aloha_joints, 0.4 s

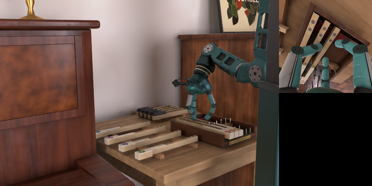R joints -22 -1 109 40 -108 91, 329 169 70, 7 0 -100, 54 -84 4, 43, tips 0 -19 152, 31 18 153, -31 18 153. Torso joints 761. Base. Camera -845 481 371, 98 -7 -17, -8 -100 -2
[-0.381, -0.010, 1.900, 0.700, -1.886, 1.588, 0.29, 0.000, -0.019, 0.152, 0.031, 0.018, 0.153, -0.031, 0.018, 0.153, 0.761, 0.000, 0.000, 0.000]

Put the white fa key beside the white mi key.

[-0.387, -0.016, 1.947, 0.701, -1.911, 1.593, 0.29, 0.000, -0.020, 0.152, 0.030, 0.018, 0.153, -0.030, 0.018, 0.152, 0.761, 0.000, 0.000, 0.000]
